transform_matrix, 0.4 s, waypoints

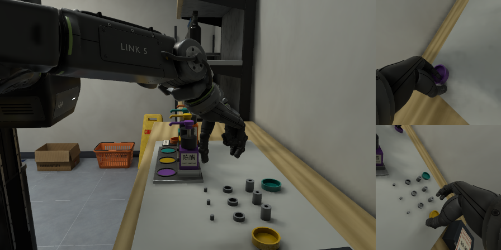R 501 -290 1035, 0 0 -100, 93 38 0, 59, tips 13 3 104, 20 75 105, 5 75 105, -8 33 55, -17 32 50. L 698 285 890, 0 0 -100, -85 53 0, 11, tips 13 -22 104, 13 -56 105, 5 -37 63, -8 -34 56, -18 -33 50. Base. Camera 379 -780 1217, 11 96 -24, 99 -11 0
right matrix: -0.377 0.926 0.004 0.501 0.926 0.377 0.001 -0.290 -0.001 0.004 -1.000 1.035; gripper: 0.059; thumb: 0.013 0.003 0.104; index: 0.020 0.075 0.105; middle: 0.005 0.075 0.105; ring: -0.008 0.033 0.055; little: -0.017 0.032 0.050
left matrix: -0.531 -0.848 -0.001 0.698 -0.847 0.531 -0.003 0.285 0.003 0.000 -1.000 0.890; gripper: 0.011; thumb: 0.013 -0.022 0.104; index: 0.013 -0.056 0.105; middle: 0.005 -0.037 0.063; ring: -0.008 -0.034 0.056; little: -0.018 -0.033 0.050
base: 0.000 0.000 0.000

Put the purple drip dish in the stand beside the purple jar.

right matrix: -0.377 0.926 0.003 0.501 0.926 0.377 -0.002 -0.290 -0.003 0.002 -1.000 1.034; gripper: 0.060; index: 0.021 0.075 0.105; middle: 0.005 0.074 0.105
left matrix: -0.541 -0.841 -0.002 0.698 -0.841 0.541 -0.004 0.285 0.005 0.000 -1.000 0.889; gripper: 0.005; thumb: 0.013 -0.027 0.104; index: 0.014 -0.052 0.105; middle: 0.006 -0.037 0.062; ring: -0.008 -0.034 0.055
base: 0.000 0.001 0.000
